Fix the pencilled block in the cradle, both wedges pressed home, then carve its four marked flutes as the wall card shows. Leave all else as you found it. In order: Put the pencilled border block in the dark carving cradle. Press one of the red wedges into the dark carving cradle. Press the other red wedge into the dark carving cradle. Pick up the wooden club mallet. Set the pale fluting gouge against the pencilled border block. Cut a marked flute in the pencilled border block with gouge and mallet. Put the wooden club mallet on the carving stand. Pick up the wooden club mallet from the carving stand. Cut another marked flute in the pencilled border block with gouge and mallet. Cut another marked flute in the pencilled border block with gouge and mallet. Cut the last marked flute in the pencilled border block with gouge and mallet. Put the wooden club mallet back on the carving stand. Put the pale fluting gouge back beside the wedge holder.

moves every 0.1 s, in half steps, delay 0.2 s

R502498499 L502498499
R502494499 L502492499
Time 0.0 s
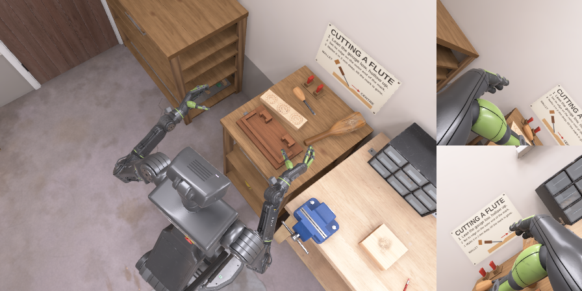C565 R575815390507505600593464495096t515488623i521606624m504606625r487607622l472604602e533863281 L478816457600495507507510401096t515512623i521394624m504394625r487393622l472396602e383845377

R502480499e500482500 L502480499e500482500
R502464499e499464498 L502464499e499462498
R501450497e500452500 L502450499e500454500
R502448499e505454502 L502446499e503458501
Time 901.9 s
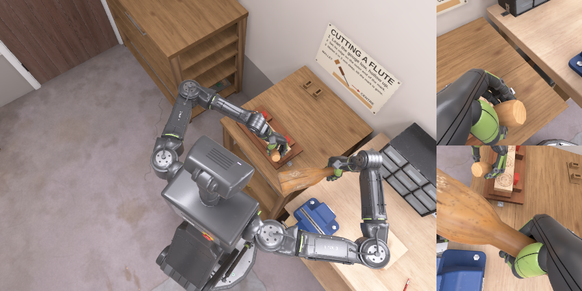C565 R602804355489590457474539588000t514548620i521547624m504544622r488547622l473548608e612765281 L555826388501589454409482463027t490476620i522437624m506431625r488426622l473431609e462771434

hold
hold
R496494502 L498498496
L498498496t515466490
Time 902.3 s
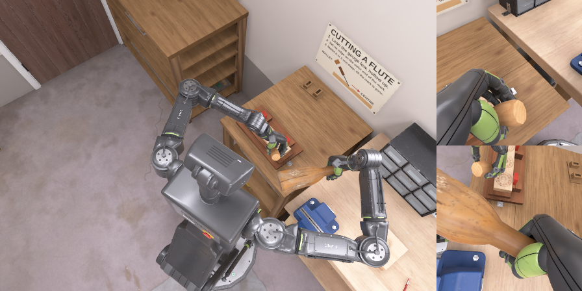C565 R602804355489590457474539588000t514548620i521547624m504544622r488547622l473548608e612765280 L555826388501589454409482463027t490476620i522437624m506431625r488426622l473431609e462771434

L496496497
hold
hold
hold
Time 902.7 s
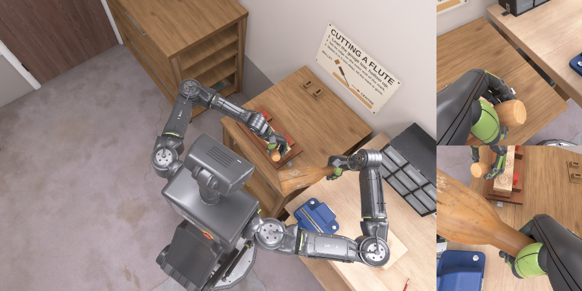C565 R602804355489590457474539588000t514548620i521547624m504544622r488547622l473548608e612765281 L555826387501589454409482464027t490476620i522437624m506431625r488426622l473431609e463771434

R501494502498502501500 L494492497
R505494504498504496500 L493488495t516466491l499503500
R505494504500506496500 L494494497
R502494504501504497500 L495504498
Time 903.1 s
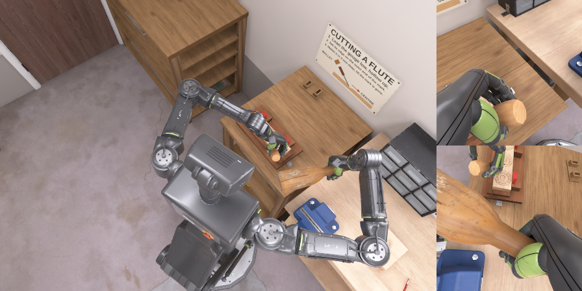C565 R603804355490590457476540588000t514548620i521547624m504544622r488547622l473548608e612765281 L555825387501589453409482463027t490476620i522437624m506431625r488426622l473431609e462771434

R501494502500502500500 Lr500506499l500504500
Ri496469479
hold
hold
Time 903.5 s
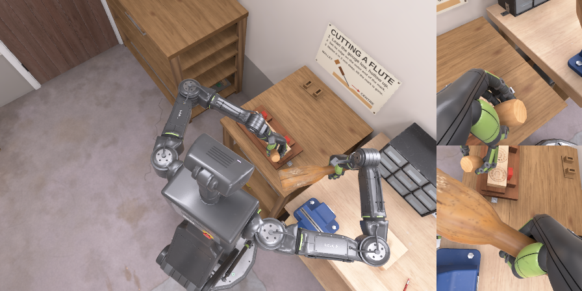C565 R604804356494590457480541589000t514548620i521547624m504544622r488547622l473548608e612765281 L554826386501588453409482463028t492476620i522437624m506431625r488426622l473432609e462771434

hold
hold
R495494503 L496498502
R495494507 L496498505
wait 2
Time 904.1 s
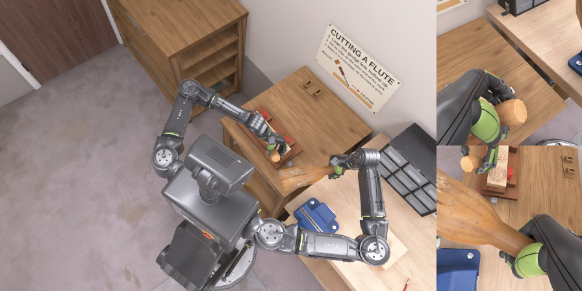C565 R604804356494590457480541589000t514548620i521546624m504544622r488547622l473548608e612765281 L554826387501589454409482464028t492476620i522436624m506431625r488427622l473433610e462771434

L497498499
hold
L499496498
L503492501
L505490502
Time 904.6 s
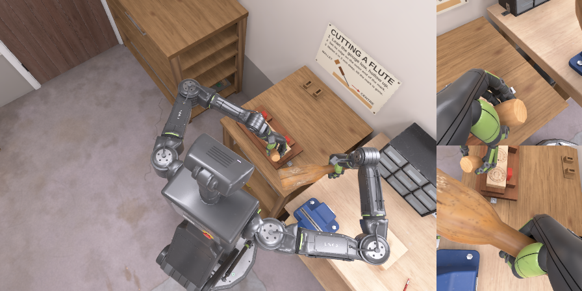C565 R604804357494590457480541589000t514548620i521546624m504544622r488547622l473548608e612765282 L554826387501589454409482463028t492476620i522436624m506431625r488427622l473433610e462771434

L505496502t513465490i498514495l501502499
L500502500
L497502499
hold
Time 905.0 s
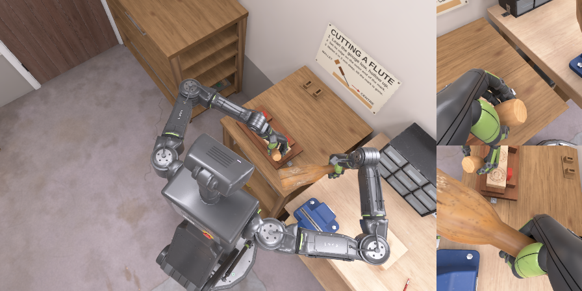C565 R604804357494590457480541589000t514548620i521546624m504544622r488547622l473548608e612765282 L556825388501588453409482463028t492476620i522436624m506431625r488427622l473433609e463771434

hold
L495492498
L494490497
L495494498
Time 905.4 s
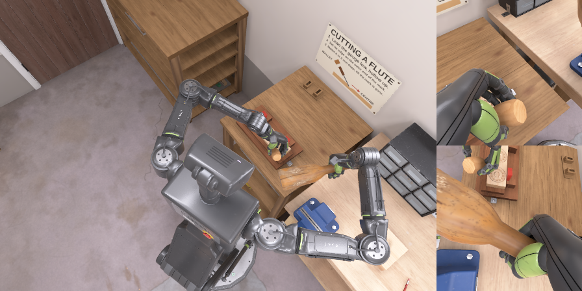C565 R604804357494590457480541589000t514548620i521546624m504544622r488547622l473548608e612765282 L556826388501588453409482464027t491476620i521436624m506431625r488426622l473432609e463771434

Rt508532480 L496502500
L496504500
hold
hold
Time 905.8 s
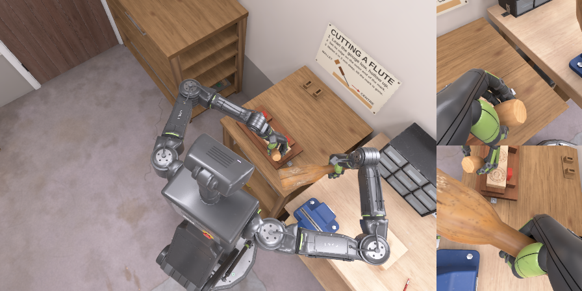C565 R604804357494590457480541589000t514548620i521546624m504544622r488547622l473548608e612765282 L555825387501589453409482464027t491476620i521436624m506431625r488426622l473432609e463771434

hold
R498476458497490511500
R497466436496486514500 L496498497
R490510510504512500500
R482570619512544484500e510510569
